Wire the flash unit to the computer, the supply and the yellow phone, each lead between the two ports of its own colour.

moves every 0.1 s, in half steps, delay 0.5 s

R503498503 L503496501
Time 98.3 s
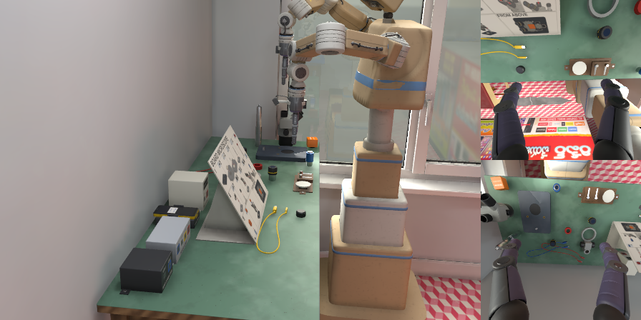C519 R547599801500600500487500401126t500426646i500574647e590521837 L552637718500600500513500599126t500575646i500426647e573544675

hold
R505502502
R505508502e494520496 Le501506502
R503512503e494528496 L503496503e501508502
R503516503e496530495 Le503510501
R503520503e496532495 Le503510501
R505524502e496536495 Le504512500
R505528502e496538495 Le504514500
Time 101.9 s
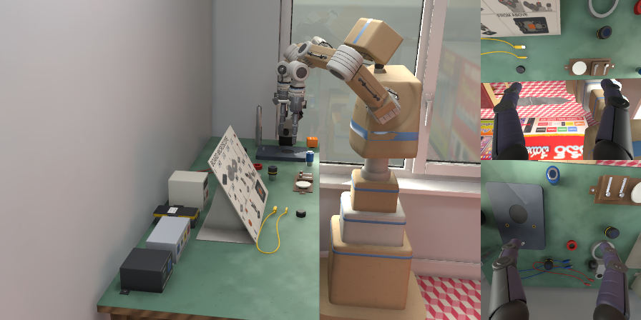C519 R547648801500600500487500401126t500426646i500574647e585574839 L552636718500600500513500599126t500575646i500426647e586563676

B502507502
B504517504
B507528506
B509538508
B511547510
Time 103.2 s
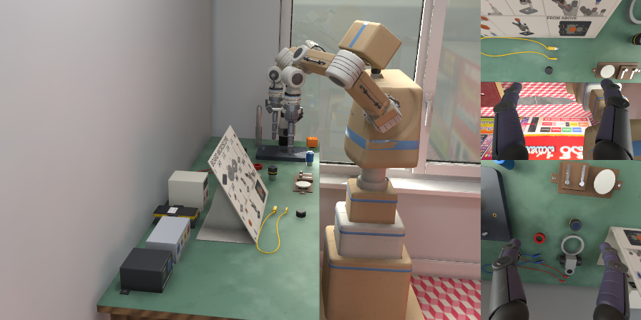C519 R535648766500600500492500400126t500426646i500574647e573574808 L544636683500600500508500600126t500575646i500426647e580564647

B513555511
B511549510
B509539508
B507528506
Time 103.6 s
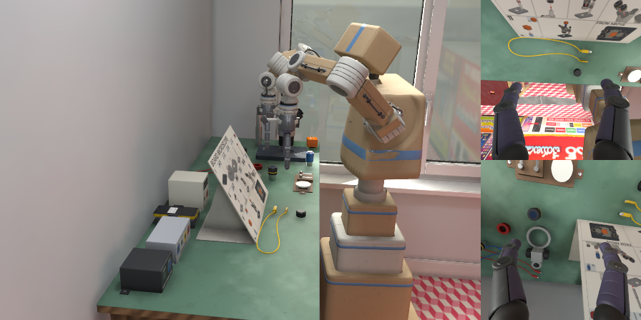C519 R526648733500600500496500400126t500426646i500574647e562574778 L538637651500600500504500600126t500575646i500426647e576564617

B505519504
hold
hold
hold
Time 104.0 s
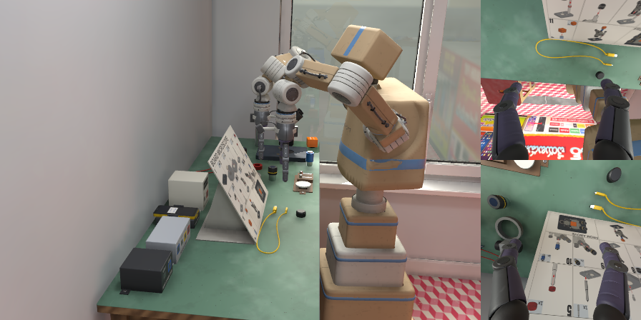C519 R520648707500600501499501400126t500426646i500574647e554574753 L535637626500600501500499600126t500575646i500426647e574564591

hold
hold
hold
hold
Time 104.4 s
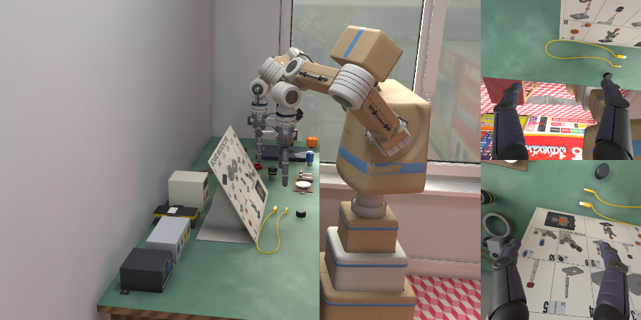C519 R518648700500600500500500400126t500426646i500574647e551574744 L534637619500600500499500600126t500575646i500426647e573563582

hold
R506502499499496503500t500502501i500496501
R509506496500490504500t500510503i500485504
R514512492500480509500t500505500i500496500e501492508
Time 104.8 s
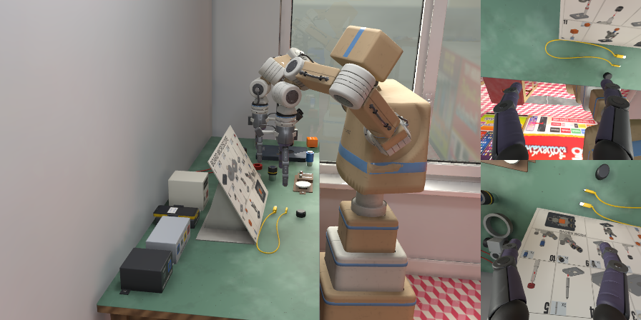C519 R518648700500600500501500400126t500426646i500574647e551574743 L534637619500600500499500600126t500575646i500426647e573564582

R516518486499470513500t500508499i500493499e503488512
R522526481496460517500t500507498i500495498e505484515
R526534475493454518500t500508499i500492498e500490520
R531538471490446522500t500508499i500491499
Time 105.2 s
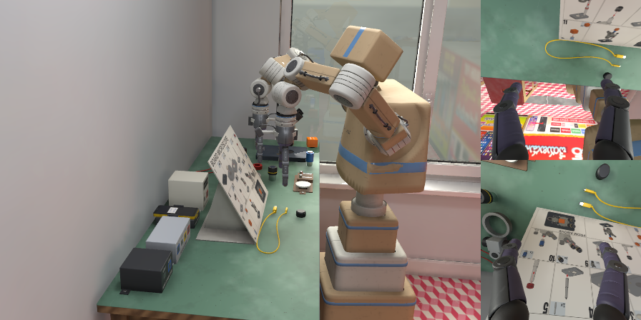C519 R518648700499600500501500400126t500426646i500573647e551574743 L534636619500600500499500600126t500575646i500426647e573564582

R534542468486440523500t500507500i500490500
R536544467484436524500t500507500i500488500
R534546468481436521500t500506500i500488500
R529548472481440517500t500507500i500489500
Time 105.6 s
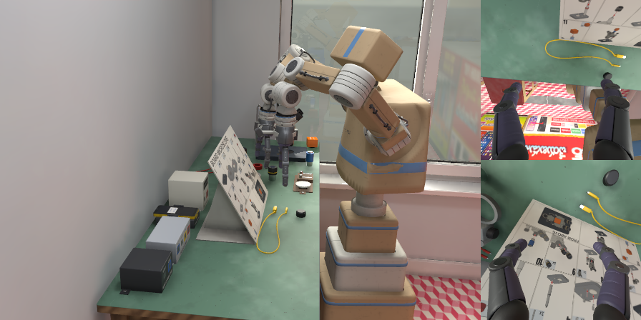C519 R522654696489599498526501404107t500437646i500561647e552572746 L534637619500600500499500600126t500575646i500426647e573564582

R526550474480446515500t500507500i500488500
R523550477483456512500t500507500i500488500e476548526
R519548483486464508500t500508500i500488500e480546520
R513542490489474505500t500508500i500488500e484542518
